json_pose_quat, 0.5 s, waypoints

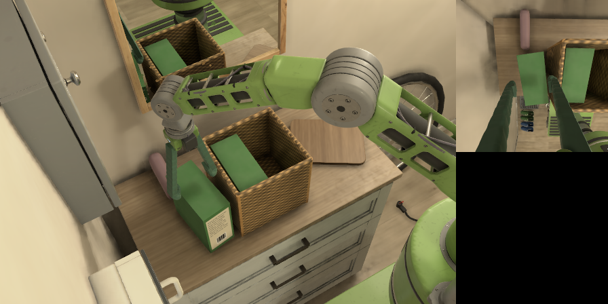R 604 468 249, 0 0 -100, 15 -99 0, 96. Camera -107 649 1307, 56 -23 -80, -47 -88 -8
{"arm": {"position": [0.604, 0.468, 0.249], "rotation": [0.001, -0.997, -0.076, 0.000], "gripper": 0.096}}

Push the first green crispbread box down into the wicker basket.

{"arm": {"position": [0.604, 0.463, 0.202], "rotation": [0.001, -0.997, -0.080, 0.000]}}
